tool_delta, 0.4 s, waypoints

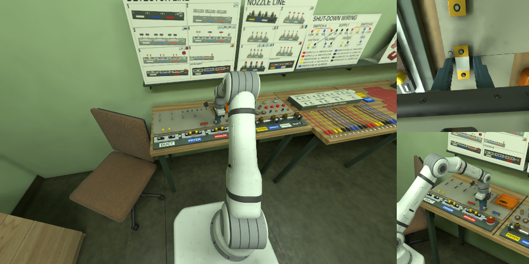R 133 615 703, 0 100 0, -20 0 98, 31. Camera 627, 0 72 69, 100 0 0

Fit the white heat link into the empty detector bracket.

R500500500500500500469
